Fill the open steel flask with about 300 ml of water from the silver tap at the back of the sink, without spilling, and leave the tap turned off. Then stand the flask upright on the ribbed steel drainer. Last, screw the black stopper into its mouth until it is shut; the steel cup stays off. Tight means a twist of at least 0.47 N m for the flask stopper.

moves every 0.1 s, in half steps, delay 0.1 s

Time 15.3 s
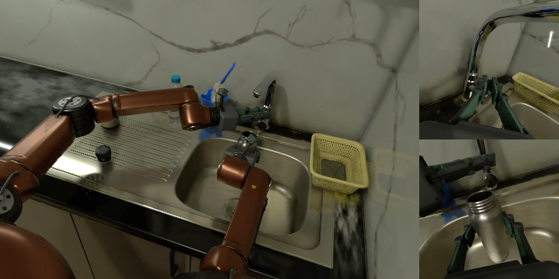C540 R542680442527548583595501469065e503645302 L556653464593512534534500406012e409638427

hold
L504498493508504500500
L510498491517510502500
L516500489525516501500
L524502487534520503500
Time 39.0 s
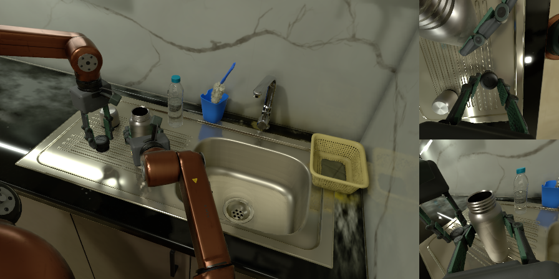C540 R457647426468531589594500534065e512656292 L425653425499600501438500422046e347573390

L512368497501452502500e509510518
L516374498501452502500
L518384497500452500500
L522394498500452500500
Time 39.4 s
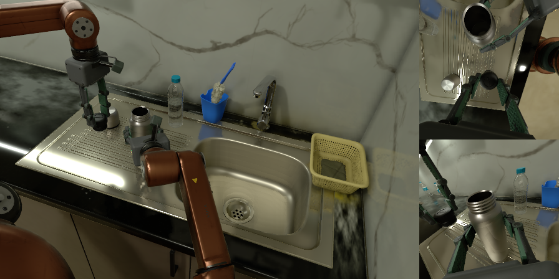C540 R457647426468531589594500534065e512656292 L427632425499600501460500408046e348574392

L526404497500450500500
L531416498502450499500
L534428497502450499500
L539440498502452499500
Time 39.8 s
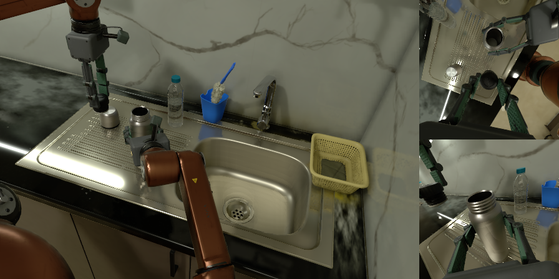C540 R457647426468531589594500534065e512656292 L431616425498600500486500401046e354571393

L543452497500452500500
L549466497500452500500
L555480495501452498500
L557490497501452498500e550474495
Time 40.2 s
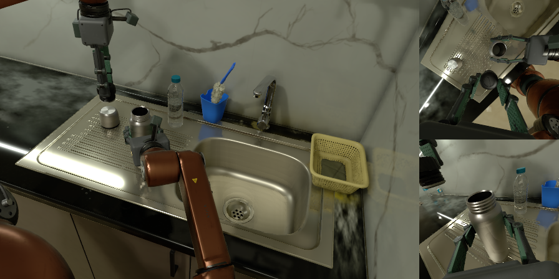C540 R457647426468531589594500534065e512656292 L438607425498600500514500401046e362564391

L559496496501452498500e549486505
L559502496501452498500e547494514
L559508496502452499500e546498516
L555514497502456499500e542502518
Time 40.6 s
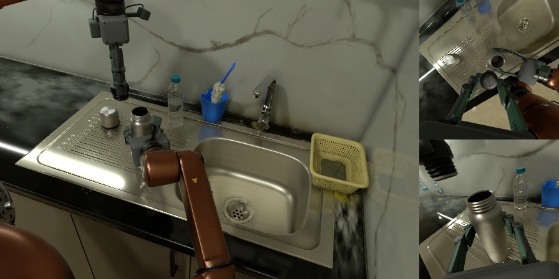C540 R457647426468531589594500534065e512656292 L447606424498600500540501408046e370561391

L549518497502460499500e537502515
L539526498499468498500e526508513
L529530498499476498500e514516521
L518528497501464498500e505514517
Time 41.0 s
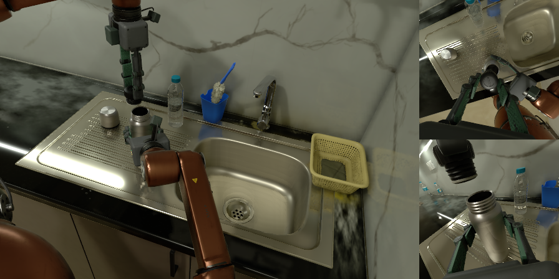C540 R457647426468531589594500534065e512656292 L455609424498600501560502420046e377561393

L510518497501434498500e501508510
L503508497502402499500e501502502
L501502498502384499500e499500498
L499500498502376499500e499498498
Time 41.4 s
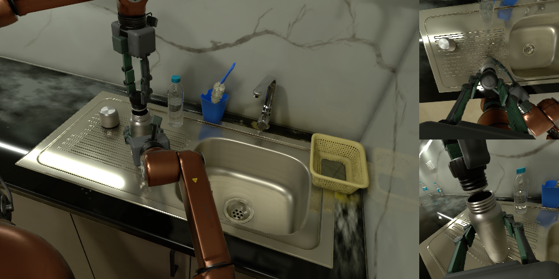C540 R457647426468531589594500534065e512656292 L458613424499600501581502442046e378562395

L500500500502374499500e499502502
L499498498502374499500e500500500
L499498498502374499500e501502502
L499500498502394499500e501502502
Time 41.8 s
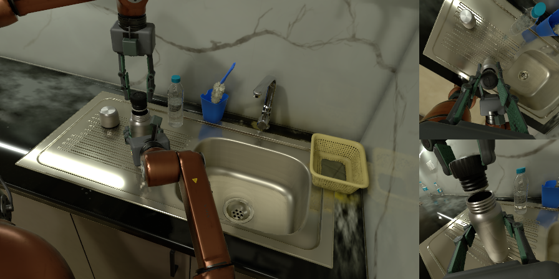C540 R457647426468531589594500534065e512656292 L458613424499600501600501507046e378562395

L499498498502432499500
hold
L499498498
hold
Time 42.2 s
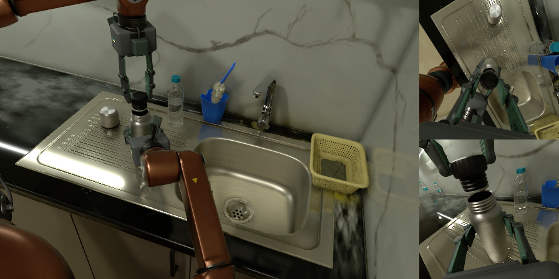C540 R457647426468531589594500534065e512656292 L458613424499600501586501551046e378562395

L499500498500498500500
hold
hold
hold
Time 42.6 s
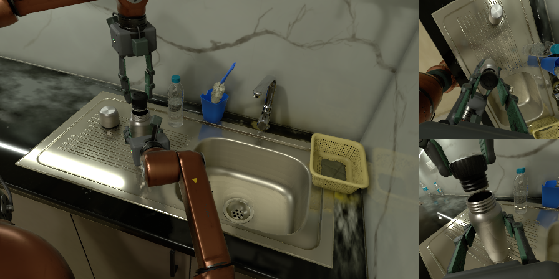C540 R457647426468531589594500534065e512656292 L458613424499600501585501552046e378562395

L499502498
L499506498
L500510500
L500512500
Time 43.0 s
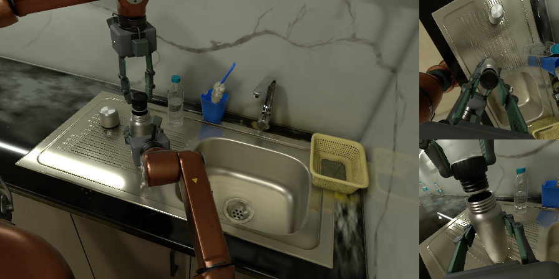C540 R457647426468531589594500534065e512656292 L458614424499600501585501553046e377563395

L500512500
L499514498
L499514498
L499514498
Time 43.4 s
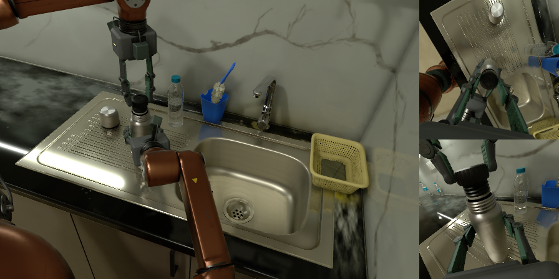C540 R457647426468531589594500534065e512656292 L458616424498600501585501553046e377563396

L499512498
L499512498
L499512498
L499514498
